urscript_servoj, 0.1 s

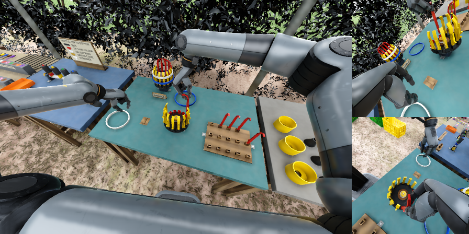R joints 97 36 -85 79 118 -79 -23, 550 4 235, -22 -43 -87, 0 90 -44, 0, tips 16 37 123, 24 52 125, 6 44 64, -13 42 56. L joints 36 103 -54 124 92 -30 1, 512 332 153, -1 0 -100, -84 55 0, 10, tips 17 -27 124, 25 -65 125, 6 -44 75, -13 -40 66. Torso joints 680. Base. Camera 125 9 619, 60 7 -79, 11 -99 0
servoj([1.7016, 0.6213, -1.4769, 1.3846, 2.0660, -1.3751, -0.4080]) # right
rq_move(255) # right
set_thumb([0.016, 0.037, 0.123]) # right
set_index([0.024, 0.052, 0.125]) # right
set_middle([0.006, 0.044, 0.064]) # right
set_ring([-0.013, 0.042, 0.056]) # right
servoj([0.6343, 1.7999, -0.9435, 2.1652, 1.5981, -0.5290, 0.0135]) # left
rq_move(228) # left
set_thumb([0.017, -0.027, 0.124]) # left
set_index([0.025, -0.065, 0.125]) # left
set_middle([0.006, -0.044, 0.075]) # left
set_ring([-0.013, -0.040, 0.066]) # left
set_torso([0.680])
set_base([0.000, 0.000, 0.0000])

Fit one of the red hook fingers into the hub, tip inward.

servoj([1.6953, 0.6298, -1.4761, 1.3908, 2.0664, -1.3648, -0.4011]) # right
set_thumb([0.018, 0.045, 0.121]) # right
set_index([0.023, 0.044, 0.121]) # right
set_middle([0.006, -0.044, 0.074]) # left
set_base([0.000, 0.000, -0.0003])
